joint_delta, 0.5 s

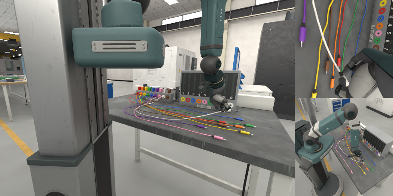R joints -32 51 125 -30 -73, 458 219 75, 56 -33 -76, 3 92 -38, 1, tips 18 35 106, 19 58 107, 6 45 63. Torso joints 820. Base. Camera 129 -393 260, -5 98 -20, 100 5 0

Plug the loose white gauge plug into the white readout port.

R465516395631328499t500508497i501492496m500500499
